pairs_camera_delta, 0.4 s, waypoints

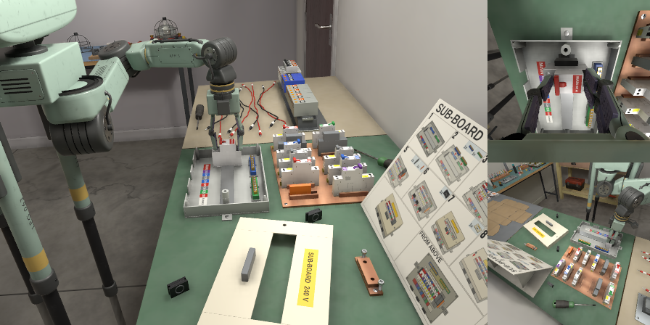R -46 -55 1075, 6 88 46, 100 -7 0, 56. Base. Camera 527, -6 -88 -47

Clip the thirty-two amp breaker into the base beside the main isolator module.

position x=+25 y=-40 z=-40 rotation rx=+0.3 ry=+0.0 rz=+0.2 grip=+6 | base forward=+1 left=+0 turn_left=+0.0
